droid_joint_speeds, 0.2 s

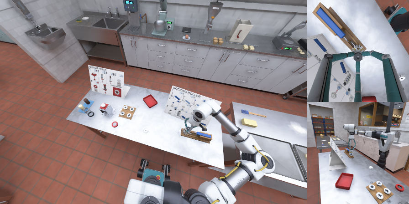R joints 99 56 -79 107 -85 102 127, 490 -216 125, 0 0 -100, -24 97 0, 28, tips 0 -19 200, 18 11 200, -17 10 200. Torso joints 259. Camera 151 6 951, 54 12 -83, 20 -98 -1

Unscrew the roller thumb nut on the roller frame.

[-0.02, -0.01, 0.02, 0.00, 0.00, 0.01, -0.59, 0.93, 0.000, -0.010, 0.000, -0.012, -0.005, 0.000, 0.012, -0.005, 0.000, 0.000]
